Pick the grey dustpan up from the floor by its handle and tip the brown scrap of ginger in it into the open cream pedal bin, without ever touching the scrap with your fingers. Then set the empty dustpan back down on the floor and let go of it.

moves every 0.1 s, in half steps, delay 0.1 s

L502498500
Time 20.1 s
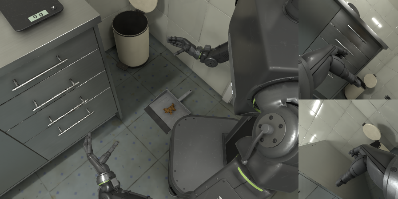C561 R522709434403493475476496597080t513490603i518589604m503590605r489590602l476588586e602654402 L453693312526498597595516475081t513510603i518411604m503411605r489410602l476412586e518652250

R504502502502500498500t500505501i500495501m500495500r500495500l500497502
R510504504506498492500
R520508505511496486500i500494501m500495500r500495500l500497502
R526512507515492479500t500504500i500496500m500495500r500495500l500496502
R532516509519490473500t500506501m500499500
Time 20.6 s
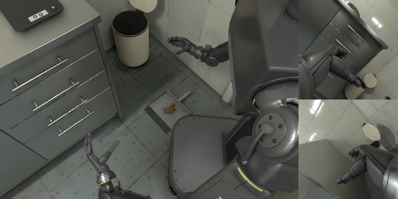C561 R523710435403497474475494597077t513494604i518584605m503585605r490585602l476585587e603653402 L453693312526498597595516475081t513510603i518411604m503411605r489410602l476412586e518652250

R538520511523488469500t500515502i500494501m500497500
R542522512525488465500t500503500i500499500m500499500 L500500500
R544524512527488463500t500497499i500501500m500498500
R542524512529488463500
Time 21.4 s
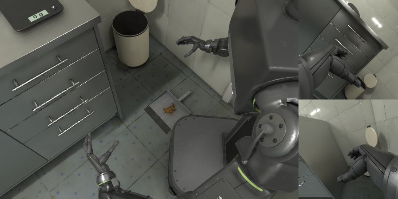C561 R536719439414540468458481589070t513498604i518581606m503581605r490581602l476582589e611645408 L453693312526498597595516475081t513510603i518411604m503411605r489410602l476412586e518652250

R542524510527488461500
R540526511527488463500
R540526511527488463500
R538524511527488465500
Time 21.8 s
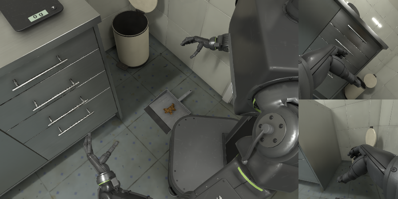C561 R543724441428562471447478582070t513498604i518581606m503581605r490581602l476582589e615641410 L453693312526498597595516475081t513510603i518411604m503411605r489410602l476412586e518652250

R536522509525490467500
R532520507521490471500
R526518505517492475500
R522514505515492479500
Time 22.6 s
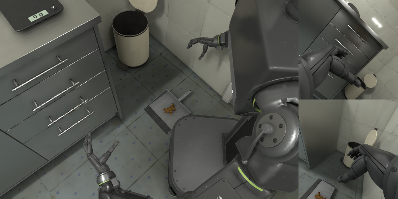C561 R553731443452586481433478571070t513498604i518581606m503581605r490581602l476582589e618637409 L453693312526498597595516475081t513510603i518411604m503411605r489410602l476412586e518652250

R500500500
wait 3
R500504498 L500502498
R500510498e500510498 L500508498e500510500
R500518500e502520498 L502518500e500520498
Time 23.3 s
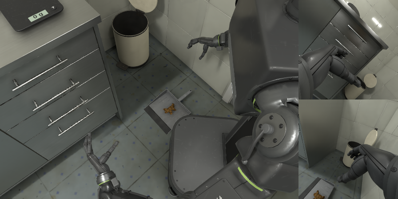C561 R553731444453586482433478571070t513498604i518581606m503581605r490581602l476582589e618637409 L453693312526498597595516475081t513510603i518411604m503411605r489410602l476412586e517652250

R502526500e502528500 L502526500e502530498
R502534500e502534500 L502534500e500536498
R502542500e500542500 L500542498e500544500
R500550500e500550500 L500552500e498550502
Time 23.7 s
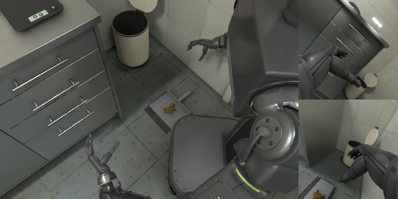C561 R553735443453586482433478571070t513498604i518581606m503581605r490581602l476582589e618641409 L453697312526498597595516475081t513510603i518411604m503411605r489410602l476412586e518656250

R500558500e498558500 L500558500e496556506
R500564500e494564500 L500566500e494558512
R500564500e494562500 L500564500e496558510
R500560500e496560500 L500562500e498558508
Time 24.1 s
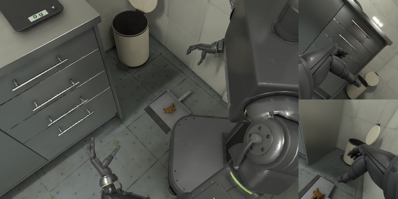C561 R553744444453586482433478571070t513498604i518581606m503581605r490581602l476582589e618650409 L453706312526498597595516475081t513510603i518411604m503411605r489410602l476412586e517665251

R500556500e500556500 L502556500e500556500
R502554500e502554500 L502554498e502556498
R502554500e502554500 L502554498e500556498
R502554500e500554500 L500554498e500556500
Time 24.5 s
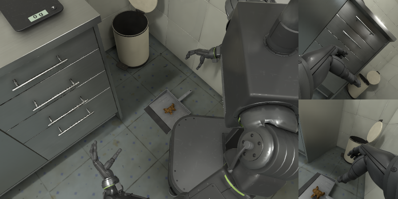C561 R553754444453586482433478571070t513498604i518581606m503581605r490581602l476582589e617660409 L453716312526498597595516475081t513510603i518411604m503411605r489410602l476412586e517674252

R500556498e500556500 L500556500e498554502
R500554498e500554500 L500554500e500554500
R500556500e500556500 L500556500e500554502
R500554500e500554500 L500554500e500556498
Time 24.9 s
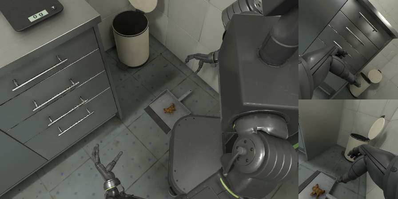C561 R553763443453586482433478571070t513498604i518581606m503581605r490581602l476582589e617669409 L453725312526498597595516475081t513510603i518411604m503411605r489410602l476412586e517683252

R500556500e500556500 L500556500e500556500
R500554500e502556500 L500554500e500556498
R500556500e500558500 L502556498e500556502
R500552500e502554500 L502552498e502554498
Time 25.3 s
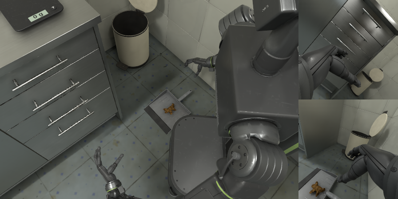C561 R553772443453586482433478571070t513498604i518581606m503581605r490581602l476582589e617678409 L453734312526498597595516475081t513510603i518411604m503411605r489410602l476412586e517692252

R500550500e502552500 L502552500e502554498
R502554500e500554500 L500554500e500554500
R502554500e500554500 L500554500e500554500
R500554500e500554500 L500554500e500554500
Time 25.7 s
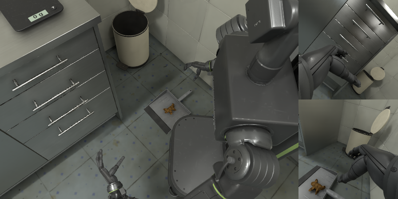C561 R553781444453586482433478571070t513498604i518581606m503581605r490581602l476582589e617687409 L453743312526498597595516475081t513510603i518411604m503411605r489410602l476412586e517701252

R500552500e502554500 L500552500e500554498
R500554500e500556500 L500554500e500556500
R500554500e502554500 L500554498e500556500
R500556498e500556500 L500556500e500556502
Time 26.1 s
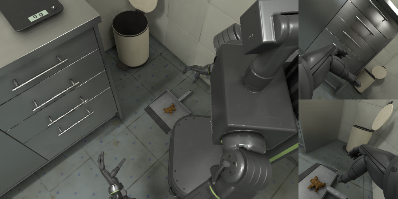C561 R553790444453586482433478571070t513498604i518581606m503581605r490581602l476582589e617696409 L453752312526498597595516475081t513510603i518411604m503411605r489410602l476412586e517710252

R500554498e502554500 L502554500e500556498
R500554500e500556500 L500554500e500556500
R500554500e500556500 L500554498e500556500
R500554500e500556500 L500556498e500556500
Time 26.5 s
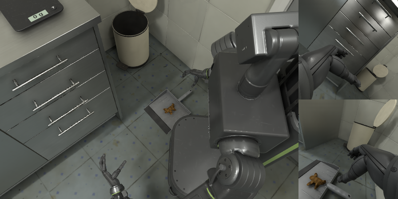C561 R553798443453586482433478571070t513498604i518581606m503581605r490581602l476582589e617705409 L453760312526498597595516475081t513510603i518411604m503411605r489410602l476412586e517719252

R500558500e500558500 L502558500e500556502
R502556500e500556500 L500556500e500556500
R500556500e500556500 L500556500e500556500
R500554500e502554500 L500554500e500556498
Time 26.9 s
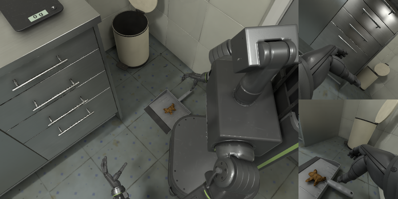C561 R553809443453586482433478571070t513498604i518581606m503581605r490581602l476582589e617714409 L453771312526498597595516475081t513510603i518411604m503411605r489410602l476412586e517728252

R500556500e500556500 L500556500e500556500
R500554500e500556500 L500554500e500556498
R500554500e500556500 L500554500e500556500
R500554500e502554500 L500554500e502556498
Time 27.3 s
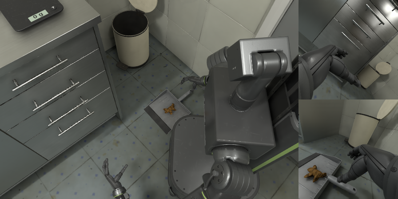C561 R553818443453586482433478571070t513498604i518581606m503581605r490581602l476582589e617724409 L453780312526498597595516475081t513510603i518411604m503411605r489410602l476412586e517738252

R502550500e504552500 L502552500e504556494
R500546500e508548500 L502546500e506554488
R500538500e508542500 L500536498e505546486
R500530500e504532500 L500528498e504536492
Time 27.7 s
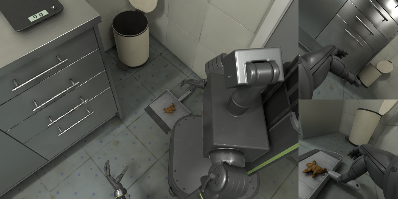C561 R553826444453586482433478571070t513498604i518581606m503581605r490581602l476582589e618732409 L453788312526498597595516475081t513510603i518411604m503411605r489410602l476412586e517747251

R500520500e502522500 L500520500e500524498
hold
hold
hold
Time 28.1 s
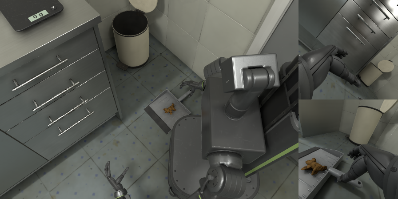C561 R553830444453586482433478571070t513498604i518581606m503581605r490581602l476582589e619736409 L453792312526498597595516475081t513510603i518411604m503411605r489410602l476412586e518752250

hold
R496522494t500505500i500497500m500496500r500496500l500499501
R492544490t500506500i500496500m500495500r500495500l500498501
R486568489t500506500m500495500r500495500l500497501
R484578491t500506500i500496500m500495500r500495500l500495502
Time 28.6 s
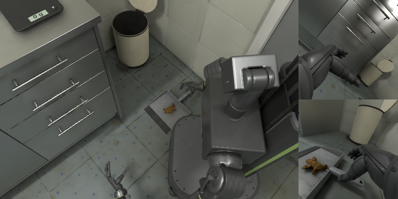C561 R553833443453586482433478571064t513501604i518578606m503578605r490578602l476581590e617739409 L453792312526498597595516475081t513510603i518411604m503411605r489410602l476412586e518752250

R484578493t500506500i500496500m500495500r500495500
R486570497t500505500m500495500r500495500l500494501
R488556500t500505500i500496500m500495500r500495500l501493501
R490542502t500505500i500496500m500495500r500495500
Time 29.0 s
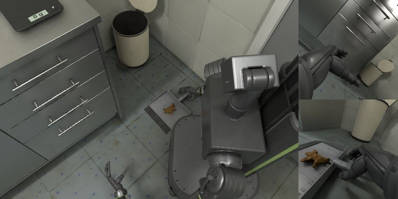C561 R550846442453586482433478571052t513508604i518574606m503572605r490572602l476575592e606748408 L453792312526498597595516475081t513510603i518411604m503411605r489410602l476412586e518752250

R494526502i500496500m500495500r500495500l500495500
Rt500504500i500496500m500495500r500495500
Rt500504500i500496500m500495500r500495500l500496500
Ri500495500m500495500r500495500l500496500
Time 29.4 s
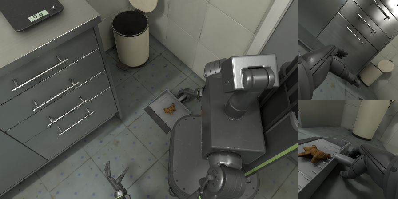C561 R549851442453586482433478571042t513513604i518569606m504566605r490566602l477568592e599753408 L453792312526498597595516475081t513510603i518411604m503411605r489410602l476412586e518752250

Rt500504500i500495500m500495500r500495500l500496500
Rt500504500i500495500m500495500r500495500l500496500
Rt500504500i500494500m500495500r500495500l500496500
Rt500504500i500494500m500495500r500495500l500496500
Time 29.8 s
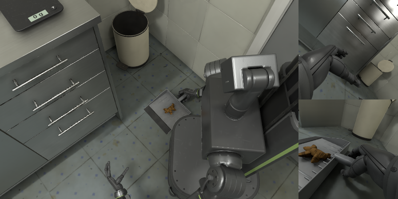C561 R549851442453586482433478571032t513517604i517563606m504560605r490560602l477563592e599753408 L453792312526498597595516475081t513510603i518411604m503411605r489410602l476412586e518752250

Rt500504500i500494500m500495500r500495500l500496500
Rt500504500i500494500m500495500r500495500l500495500
Rt500504500i500494500m500495500r500495500l500495500
Rt500504500i500494500m500495500r500495500l500495500
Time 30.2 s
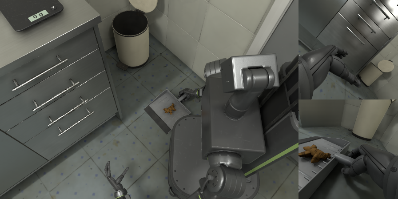C561 R549851442453586482433478571020t513522604i517556606m504554605r490554602l477558592e599753408 L453792312526498597595516475081t513510603i518411604m503411605r489410602l476412586e518752250

Rt500504500i500494500m500495500r500495500l500494500
Rt500504500i500493500m500495500r500495500l500494500
Rt500505500i500493500m500495500r500495500l500494500
Rt499500500i500494500m500494500r500494500l500494500
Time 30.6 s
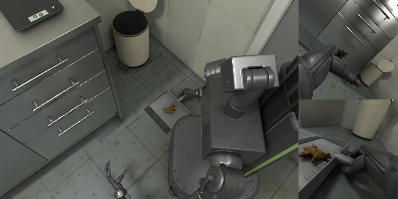C561 R549851442453586482433478571011t513526605i517550606m504548606r490548602l477552592e599753408 L453792312526498597595516475081t513510603i518411604m503411605r489410602l476412586e518752250

Rt500506498i500494498m500499499r500494500l500493500
Rt502518493i499488494m500497497
Rt504530487i499483492m500496496
Rt503529486i499483491m500495497
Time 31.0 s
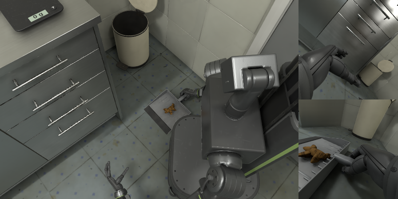C561 R549851442453586482433478571005t513528604i518547606m504543604r490541603l476543592e599753408 L453792312526498597595516475081t513510603i518411604m503411605r489410602l476412586e518752250

Rt502523489i497481491l501498499
hold
Rt502520491
hold
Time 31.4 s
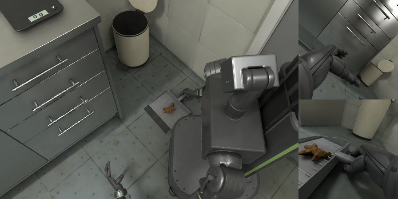C561 R549852442454587482433478571000t514533602i518547605m504539602r490540602l477541591e599753408 L453792312526498597595516475081t513510603i518411604m503411605r489410602l476412586e518752250

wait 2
R500496500
R500494500
hold
R500494500
hold
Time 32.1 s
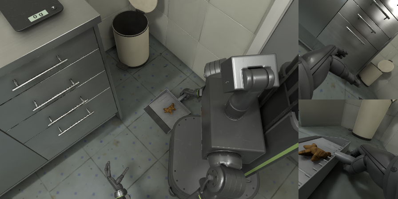C561 R549851442454587482432478570000t514533602i519547605m504539601r490540602l477541591e600753408 L453792312526498597595516475081t513510603i518411604m503411605r489410602l476412586e518752250

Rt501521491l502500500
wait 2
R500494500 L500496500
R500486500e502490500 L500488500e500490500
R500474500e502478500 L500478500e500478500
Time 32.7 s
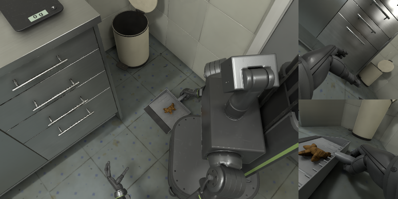C561 R549851442454587482432478570000t514533602i519547605m504539601r490540602l479541591e600752408 L453792312526498597595516475081t513510603i518411604m503411605r489410602l476412586e518752250

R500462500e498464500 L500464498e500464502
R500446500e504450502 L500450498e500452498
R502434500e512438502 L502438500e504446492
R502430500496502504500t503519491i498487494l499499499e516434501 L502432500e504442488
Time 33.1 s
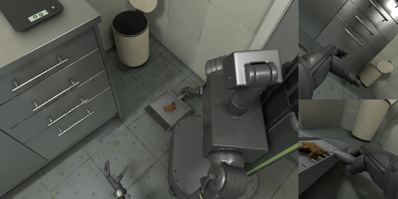C561 R549846442454587482432478570000t513534602i518542604m504539602r490540602l479541591e600747408 L453787312526498597595516475081t513510603i518411604m503411605r489410602l476412586e518747250

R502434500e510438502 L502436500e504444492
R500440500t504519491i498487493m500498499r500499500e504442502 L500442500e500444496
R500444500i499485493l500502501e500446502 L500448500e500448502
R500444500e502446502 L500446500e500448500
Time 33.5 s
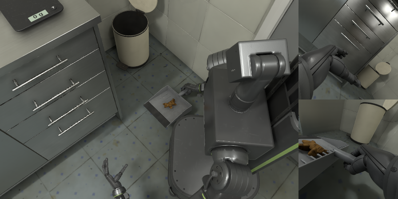C561 R549834442453586482433479571000t512535602i517541604m503539602r490540602l477540590e602737408 L453776312526498597595516475081t513510603i518411604m503411605r489410602l476412586e518738248

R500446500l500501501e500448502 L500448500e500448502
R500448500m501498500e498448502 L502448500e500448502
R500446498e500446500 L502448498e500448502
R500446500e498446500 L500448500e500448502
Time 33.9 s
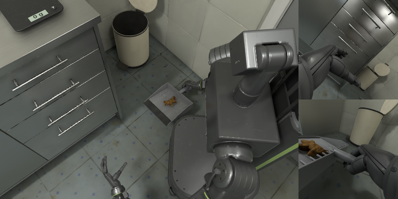C561 R549826442453586482433479571000t512535602i518541604m504539602r490539602l477541591e602729408 L453767312526498597595516475081t513510603i518411604m503411605r489410602l476412586e518729248

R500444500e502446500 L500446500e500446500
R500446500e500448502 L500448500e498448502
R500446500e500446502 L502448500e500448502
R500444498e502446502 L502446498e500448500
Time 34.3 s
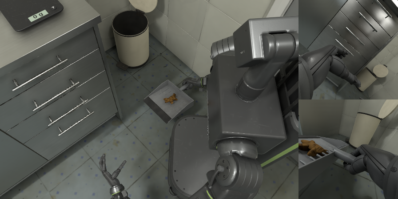C561 R549817442453586482433479571000t513535602i518541604m504539603r490539602l477541591e602720408 L453759312526498597595516475081t513510603i518411604m503411605r489410602l476412586e518721248

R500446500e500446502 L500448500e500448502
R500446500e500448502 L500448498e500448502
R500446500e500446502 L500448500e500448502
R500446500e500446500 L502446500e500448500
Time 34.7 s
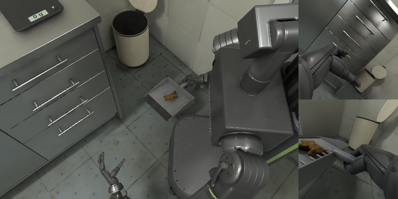C561 R549809442453586482433479571000t513535602i518541604m504539603r490539602l477541591e602712408 L453751312526498597595516475081t513510603i518411604m503411605r489410602l476412586e518712248

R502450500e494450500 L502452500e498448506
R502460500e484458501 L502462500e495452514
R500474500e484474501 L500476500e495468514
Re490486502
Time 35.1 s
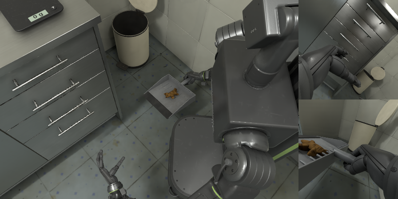C561 R549802442453586482433479571000t513535602i518541604m504539603r490539602l477541591e601704408 L453743312526497597595516475081t513510603i518411604m503411605r489410602l476412586e518704249

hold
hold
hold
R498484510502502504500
